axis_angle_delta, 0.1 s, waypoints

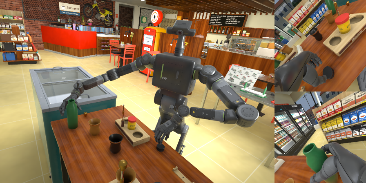R 547 -461 132, 30 84 -46, 94 -34 0, 96, tips 15 -8 124, 21 102 125, 4 103 125, -13 104 122, -28 102 103. L 324 119 76, 0 0 -100, -82 58 0, 40, tips 15 -19 125, 21 -74 125, 4 -74 125, -12 -75 122, -28 -77 109. Base. Camera 1091 396 703, -78 -50 -38, -57 81 10

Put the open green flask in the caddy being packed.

right position: 0.0 0.0 0.0; rotation: -0.75 0.48 0.45 0.3; gripper: 7.2; thumb: 0.0 1.4 0.0; index: 0.0 -1.2 0.0; middle: 0.0 -1.2 0.0; ring: 0.0 -1.1 0.0; little: 0.0 -0.7 0.3
left position: -0.1 0.0 -1.1; rotation: -0.82 0.57 -0.05 0.9; gripper: 6.4; thumb: 0.0 1.4 0.0; index: 0.0 -1.3 0.0; middle: 0.0 -1.4 0.0; ring: 0.0 -1.3 0.0; little: 0.0 -1.3 -0.1
base: 0.0 0.0 0.0
